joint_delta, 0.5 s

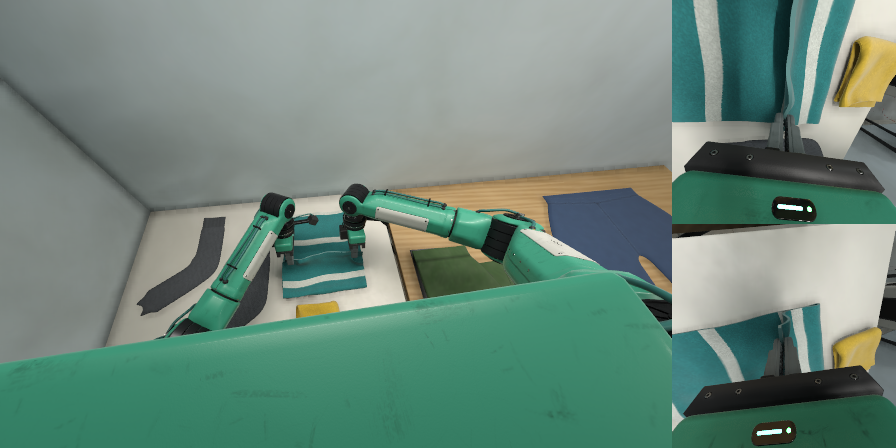R joints 43 29 -73 90 65 -91 -31, 459 -120 869, -32 1 -95, -95 3 32, 4. L joints 20 7 -34 87 28 -115 125, 464 88 867, -32 0 -95, -95 4 32, 4. Torso joints 833. Base. Camera 123 -12 1610, 52 -8 -85, -14 -99 0

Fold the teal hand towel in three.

R518433507322578462398508 L577475488316564497469515 B500500500
